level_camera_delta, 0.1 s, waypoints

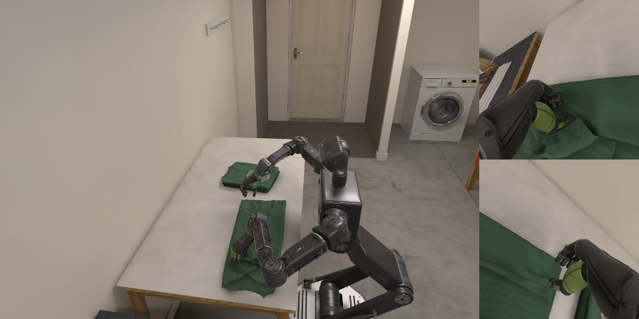R -8 1116 1564, 5 100 -1, -98 5 20, 35, tips 14 22 125, 21 72 125, 4 72 125, -13 72 121, -28 74 109. L -62 1175 1136, 5 100 2, 91 -5 40, 21, tips 15 -29 125, 21 -65 125, 4 -65 125, -12 -66 121, -28 -68 109. Base. Camera 1201, -3 49 87, 100 6 0

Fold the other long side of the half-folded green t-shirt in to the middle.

R500501501500500500499t500500500i500499500m500499500r500499500l500499500 L500499500500500500501t500502500i500498500m500499500r500499500l500499500 B501500500
